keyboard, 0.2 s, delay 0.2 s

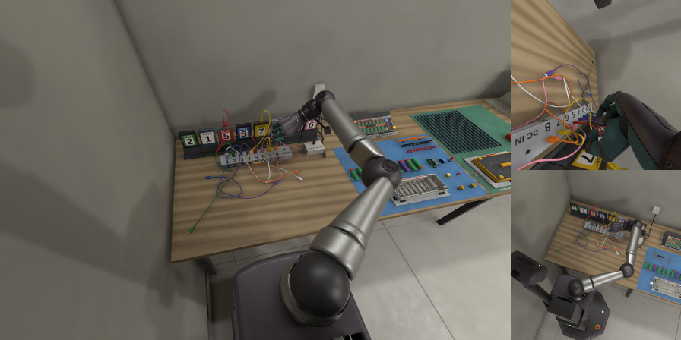R 92 614 647, -51 79 32, -63 -9 -77, 13, tips 17 27 106, 17 66 108, 7 43 74, -10 40 66, -21 39 59. Base. Camera 760, 0 79 61, 100 0 0

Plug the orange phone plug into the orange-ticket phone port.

> d8 f8 s11 k2 q6 l5
